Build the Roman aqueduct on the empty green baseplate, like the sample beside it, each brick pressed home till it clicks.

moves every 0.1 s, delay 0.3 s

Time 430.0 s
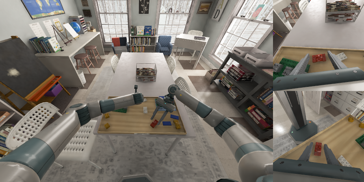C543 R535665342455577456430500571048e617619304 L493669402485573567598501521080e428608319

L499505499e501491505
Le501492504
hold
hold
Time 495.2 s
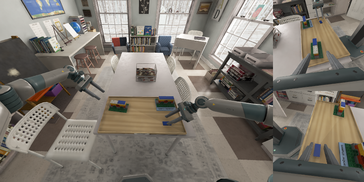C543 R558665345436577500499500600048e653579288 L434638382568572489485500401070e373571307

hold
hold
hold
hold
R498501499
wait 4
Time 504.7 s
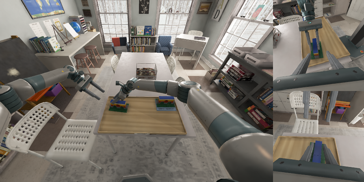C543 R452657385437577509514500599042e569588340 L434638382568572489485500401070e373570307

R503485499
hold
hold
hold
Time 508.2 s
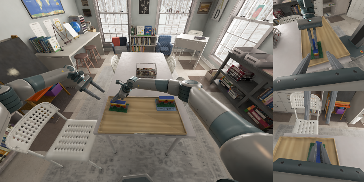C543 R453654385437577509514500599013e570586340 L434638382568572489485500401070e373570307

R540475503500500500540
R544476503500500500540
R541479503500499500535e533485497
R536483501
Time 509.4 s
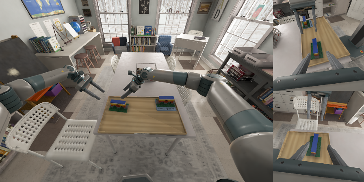C543 R475638387437577509513500599080e591577339 L434637382568572489485500401070e373570307

hold
hold
hold
hold
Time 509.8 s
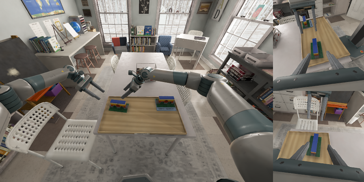C543 R475638387437577509513500599080e591576339 L434637382568572489485500401070e373570307

hold
hold
hold
hold
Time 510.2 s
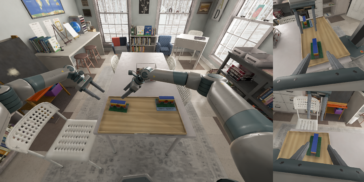C543 R475638387437577509513500599080e591576339 L434637382568572489485500401070e373570307

done
